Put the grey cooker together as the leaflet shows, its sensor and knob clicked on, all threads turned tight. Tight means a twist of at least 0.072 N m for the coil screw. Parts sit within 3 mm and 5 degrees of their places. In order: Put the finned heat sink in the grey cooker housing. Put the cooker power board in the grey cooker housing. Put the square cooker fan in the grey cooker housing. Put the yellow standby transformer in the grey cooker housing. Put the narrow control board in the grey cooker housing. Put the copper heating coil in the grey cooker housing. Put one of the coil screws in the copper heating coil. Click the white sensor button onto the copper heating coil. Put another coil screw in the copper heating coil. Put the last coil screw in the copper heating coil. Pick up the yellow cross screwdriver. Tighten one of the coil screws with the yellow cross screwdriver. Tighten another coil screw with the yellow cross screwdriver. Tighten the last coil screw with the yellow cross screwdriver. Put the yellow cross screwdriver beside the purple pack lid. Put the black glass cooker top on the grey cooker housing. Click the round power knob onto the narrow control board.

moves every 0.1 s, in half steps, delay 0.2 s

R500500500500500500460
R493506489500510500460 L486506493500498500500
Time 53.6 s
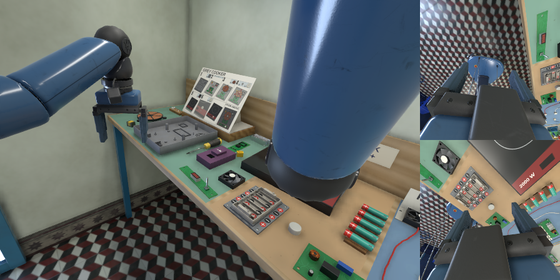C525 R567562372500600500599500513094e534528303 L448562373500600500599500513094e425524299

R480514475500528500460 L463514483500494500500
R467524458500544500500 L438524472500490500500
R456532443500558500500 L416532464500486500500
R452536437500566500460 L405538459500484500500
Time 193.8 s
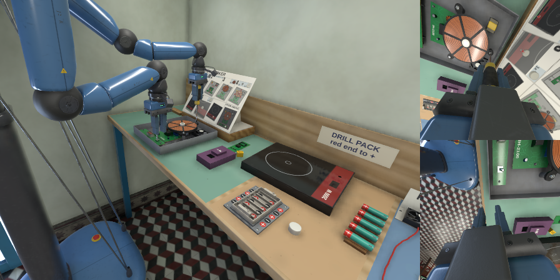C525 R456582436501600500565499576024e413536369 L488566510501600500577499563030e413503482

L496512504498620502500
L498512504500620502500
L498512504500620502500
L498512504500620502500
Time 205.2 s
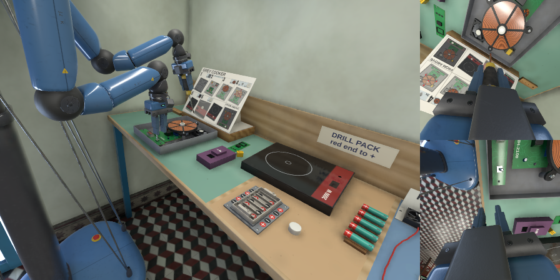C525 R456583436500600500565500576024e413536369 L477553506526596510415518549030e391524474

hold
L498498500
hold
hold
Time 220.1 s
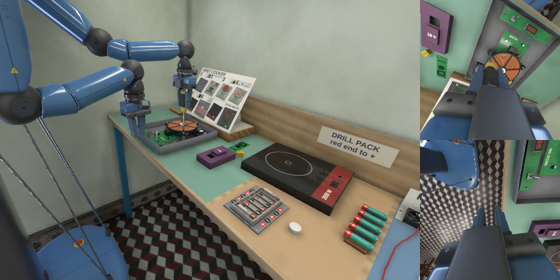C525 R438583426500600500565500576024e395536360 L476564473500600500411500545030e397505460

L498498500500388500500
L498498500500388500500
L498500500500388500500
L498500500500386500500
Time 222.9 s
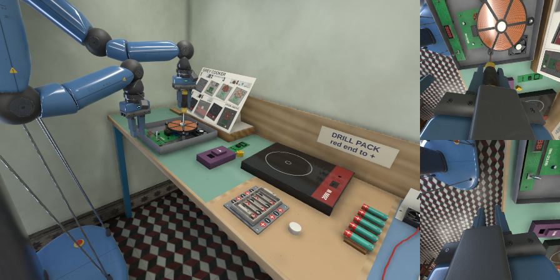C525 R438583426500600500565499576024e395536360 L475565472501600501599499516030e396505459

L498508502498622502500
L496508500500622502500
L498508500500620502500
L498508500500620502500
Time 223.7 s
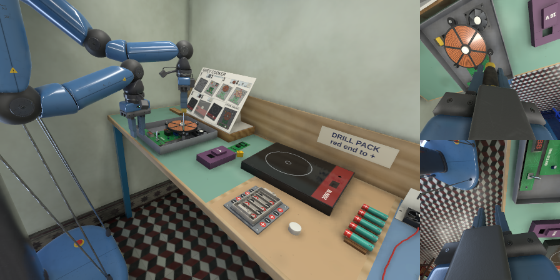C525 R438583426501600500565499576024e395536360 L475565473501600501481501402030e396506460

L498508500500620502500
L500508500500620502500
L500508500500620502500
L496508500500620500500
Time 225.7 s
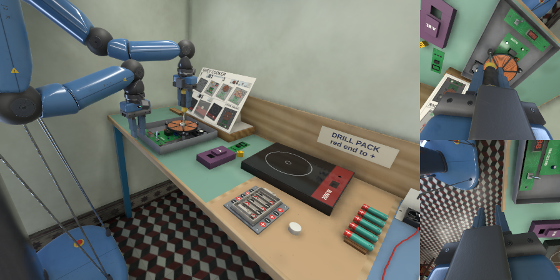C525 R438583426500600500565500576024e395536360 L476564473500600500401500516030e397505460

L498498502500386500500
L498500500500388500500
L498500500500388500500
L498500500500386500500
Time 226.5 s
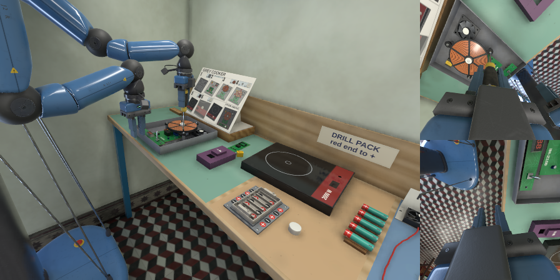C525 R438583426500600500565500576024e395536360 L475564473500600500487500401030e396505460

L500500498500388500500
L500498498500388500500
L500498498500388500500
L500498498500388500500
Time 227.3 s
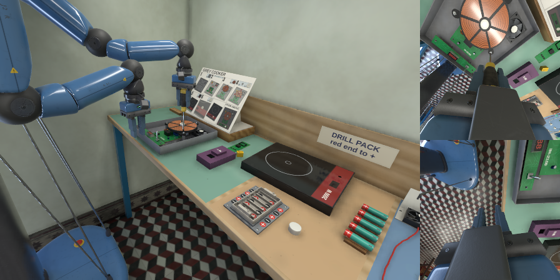C525 R438583426500600500565500576024e395536360 L475564472500600500600500501030e397505460

L502498502500388500500
L500500502500396500500
L500504500500434500500
L500508500500480500500
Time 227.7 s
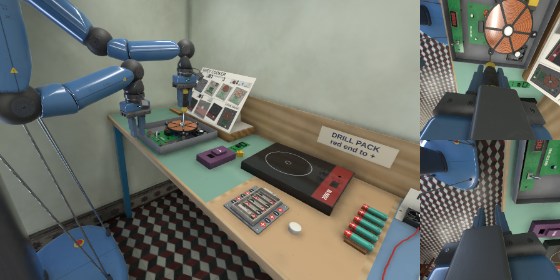C525 R438583426500600500565500576024e395536360 L476565473500600500562501579030e397504460

L498508500500520500500
L496508498500548500500
L496508498500580500500
L496508498500606500500
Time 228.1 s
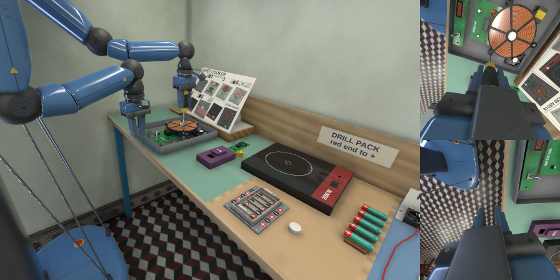C525 R438583426500600500565499576024e395536360 L476565473500600500572500570030e397505460

L498508500498618502500
L496508502498622502500
L496508502498620502500
L496508498500620502500
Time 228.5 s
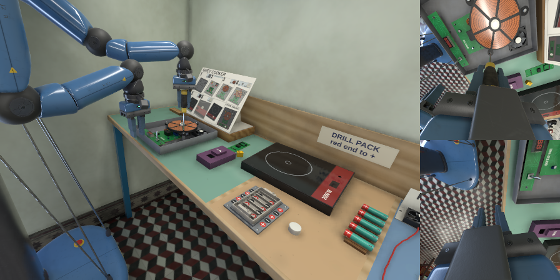C525 R438583426501600500565499576024e395536360 L476565473500600500600500493030e397505460

L498508500500620502500
L496508500500620502500
L498508502498622502500
L498508502498622502500
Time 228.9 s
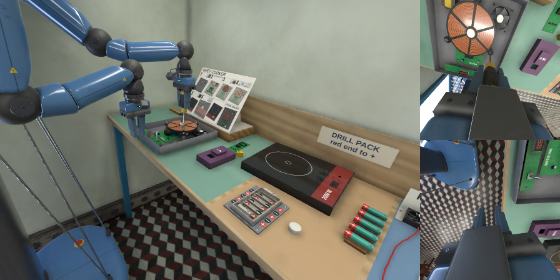C525 R438583426500600500565499576024e395536360 L475565473501600501547500412030e396505460

L498508502498620502500
L498508500500620502500
L498508500500620502500
L498508500500620502500
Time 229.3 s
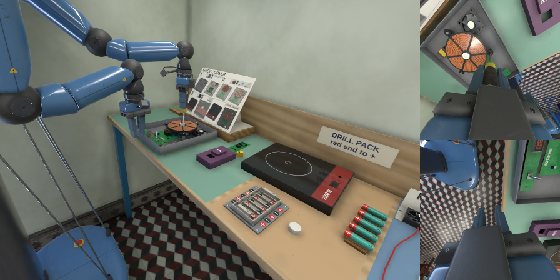C525 R438583426500600500565499576024e395536360 L476565473500600500460500408030e397505460

L498508500500620502500
L498510500500622502500
L498510500500622502500
L500510500500620502500
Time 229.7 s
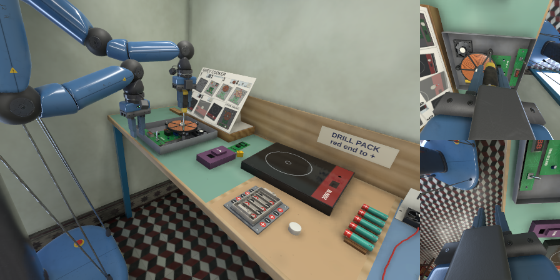C525 R438583426501600500565499576024e395536360 L476565473500600500403500474030e397505460

L500510498500620502500
L500510498500612502500
L496510502498570500500
L496510502498526500500
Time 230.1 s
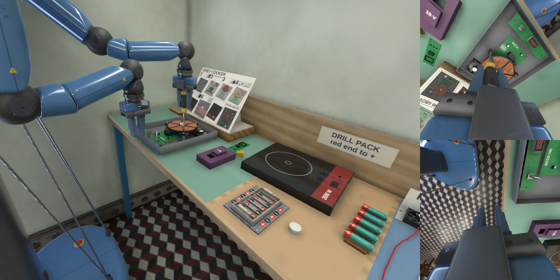C525 R438583426501600500565499576024e395536360 L476565473500600500415500553030e398504460

hold
hold
L500500500500502502500
L500494500500494502500
L500492500500454502500
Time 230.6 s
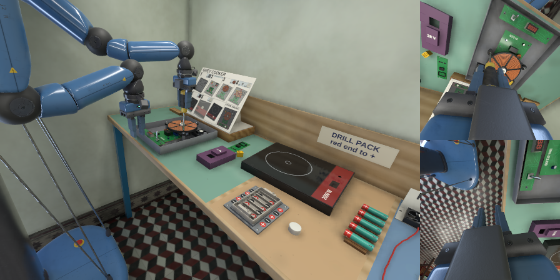C525 R438583426501600500565499576024e395536360 L476565473501600500418501558030e397504460

L496494502500410500500
L496496500502392500500
L496498502500388500500
L498498500500386500500
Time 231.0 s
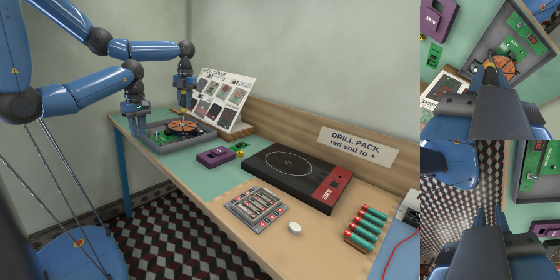C525 R438583426500600500565500576024e395536360 L476565473500600500400500506030e397505460

L498500500500388500500
L500500498502388500500
L498500500500386500500
L498498498500388500500
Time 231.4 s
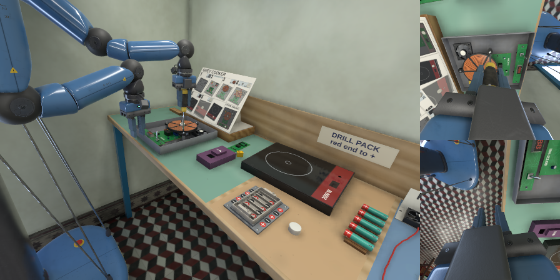C525 R438583426500600500565500576024e395536360 L475565473500600500431500428030e397505460

L496498498500388500500
L498498500500388500500
L498500500500388500500
L500500498500386500500
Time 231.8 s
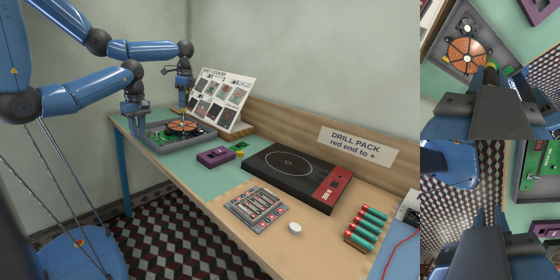C525 R438583426500600500565500576024e395536360 L475565473500600500509500400030e396505460

L500500498500386500500
L500498498500388500500
L500498498500388500500
L502498498500386500500
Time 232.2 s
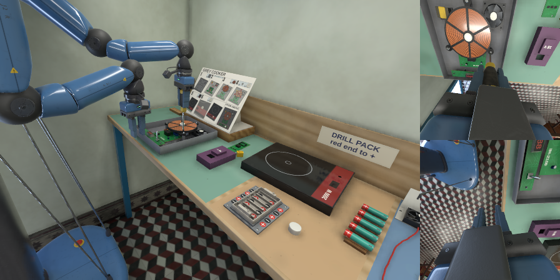C525 R438583426500600500565500576024e395536360 L475565473500600500581500441030e396505460

L502498496502388500500
L502498498502388500500
L502500500500386500500
L498500500500386498500
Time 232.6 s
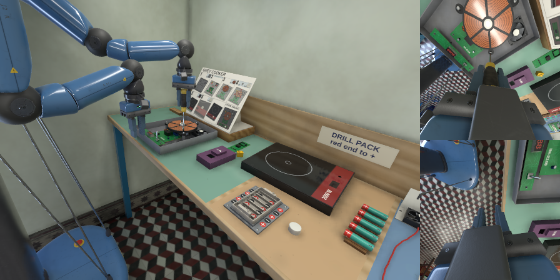C525 R438583426500600500565500576024e395536360 L475564472500600500599500512030e397505460

L500500502500396500500
L500504500500436500500
L500508500500480500500
L500510500500520500500
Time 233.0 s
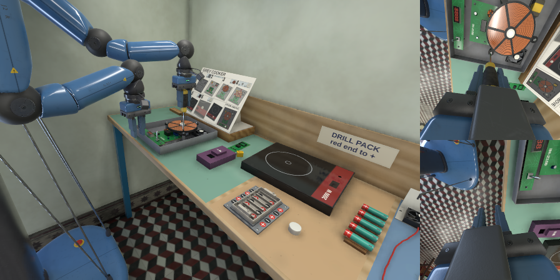C525 R438583426500600500565500576024e395536360 L476565473500600500559500580030e397505460

L500508498500548502500
L496508498500580500500
L494510498500608500500
L498510500498618502500
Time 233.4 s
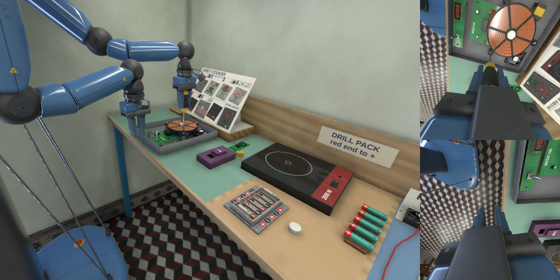C525 R438583426501600500565499576024e395536360 L476566472500600501582499557030e397505460

L496510502498620502500
L496510502498620502500
L496510500500622502500
L496510500500622502500
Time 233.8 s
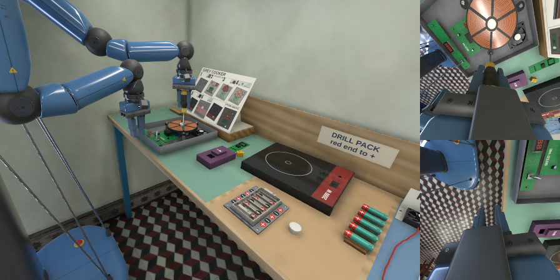C525 R438583426501600500565499576024e395536360 L475566473501600500598499482030e396505460

L496510500500620502500
L498510504498620502500
L498510504498622502500
L498510500500622502500
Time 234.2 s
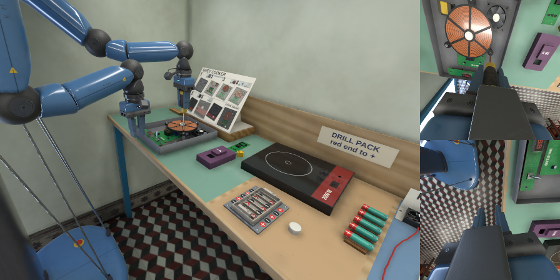C525 R438583426501600500565499576024e395536360 L475566473501600500537500407030e396506460

L498510502500620502500
L498510502500620502500
L500510500500622502500
L500510500500622502500
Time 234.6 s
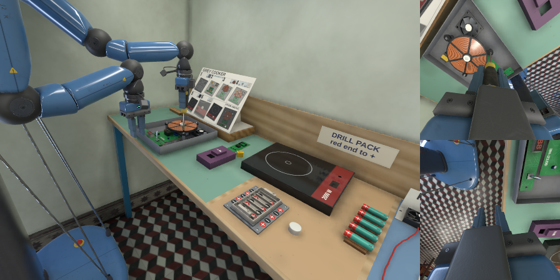C525 R438583426501600500565499576024e395536360 L476566473501600500460500408030e397505460

L500510500500620502500
L500510500500620502500
L498510500500622500500
L498510500500622500500
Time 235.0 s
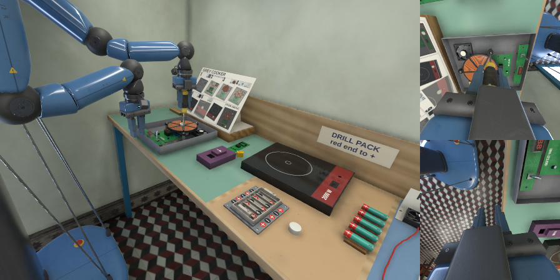C525 R438583426501600500565499576024e395536360 L476566473500600500401500485030e398504460

L500510498500612502500
L500510500500570502500
L498510500500526500500
hold
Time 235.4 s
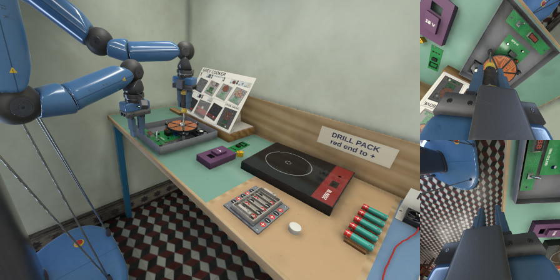C525 R438583426501600500565499576024e395536360 L476566473500600500417500556030e398504460

hold
L498502500
L500494500500494502500
L500492500500454502500
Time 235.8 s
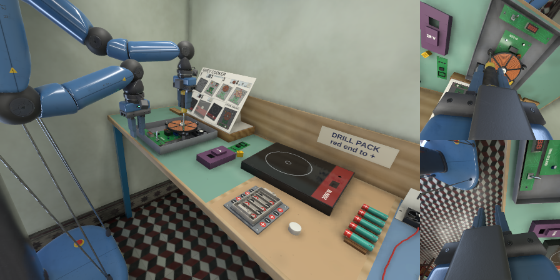C525 R438583426500600500565499576024e395536360 L476566473501600500418500557030e397505460

L496494502500410500500
L498496502500392500500
L498498502500388500500
L498498502500388500500
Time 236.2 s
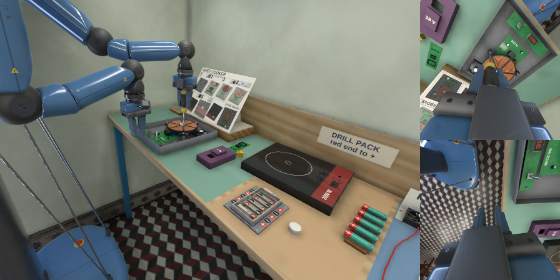C525 R438583426500600500565500576024e395536360 L476565473500600500401500516030e397504460

L498500502500388500500
L498500500500386500500
L498500496502386500500
L498498496502388500500
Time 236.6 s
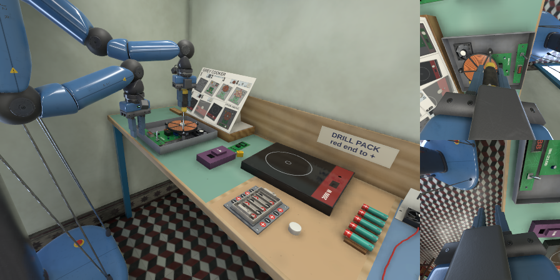C525 R438583426500600500565500576024e395536360 L476565474500600500423500436030e397505460

L498498500500388500500
L498500500500388500500
L498500498500388500500
L500498498500386500500
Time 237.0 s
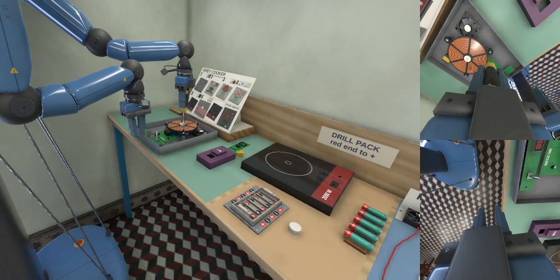C525 R438583426500600500565500576024e395536360 L475565473500600500509500400030e397505460

L500498498500386500500
L500498500500388500500
L500500500500388500500
L500500496502388500500
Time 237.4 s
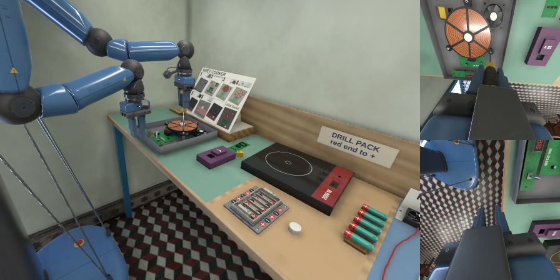C525 R438583426500600500565500576024e395536360 L475565473499600500581500442030e397505460

L502498496502386500500
L500498500500386498500
L500498500500388498500
L500500500500388500500
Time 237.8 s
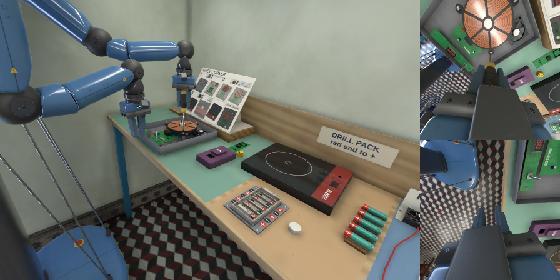C525 R438583426500600500565500576024e395536360 L476565472500600500599500513030e397505460

L500500500500396500500
L500504500500434500500
L500508500500480500500
L498510500500520500500
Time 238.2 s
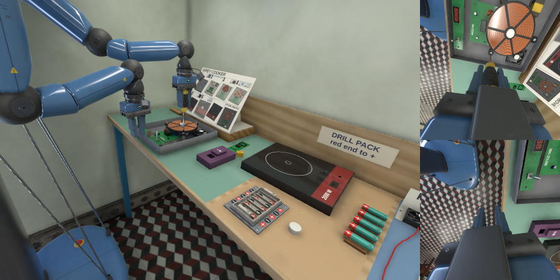C525 R438583426500600500565500576024e395536360 L476565473500600500562500579030e397505460

L498510498500548502500
L498510498500580502500
L498510498500608502500
L496510500498618502500
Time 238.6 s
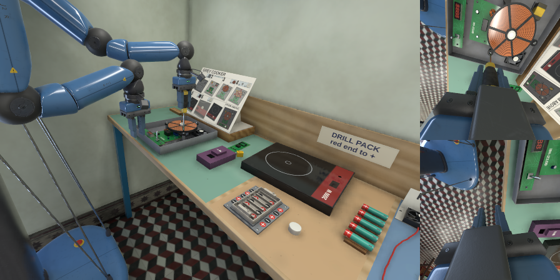C525 R438582426501600500565499576024e395536360 L476566472500600500582500557030e397504460

L496510500498620502500
L496510502498622502500
L496510502498622502500
L498510502498620502500
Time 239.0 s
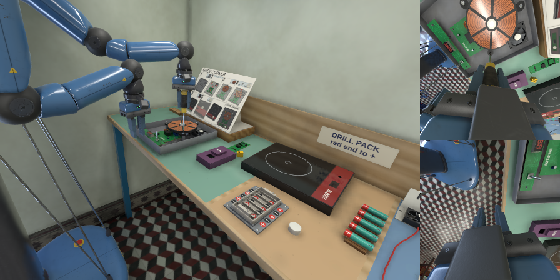C525 R438583426500600500565499576024e395536360 L476566473500600500598500482030e397505460

L496510500500620502500
L494510500500620500500
L498510500500622502500
L498510502500622502500
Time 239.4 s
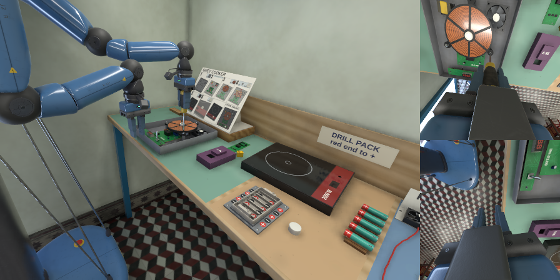C525 R438583426500600500565499576024e395536360 L475566473501600500537500407030e396506460

L498510504498620502500
L498510504498620502500
L498510502500620502500
L500510498502622502500
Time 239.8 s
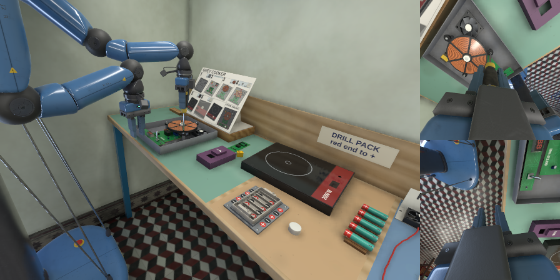C525 R438583426501600500565499576024e395536360 L476566473501600500460500408030e397505460

L500510498502622502500
L500510500500620502500
L500510502498620502500
L500510502498622502500
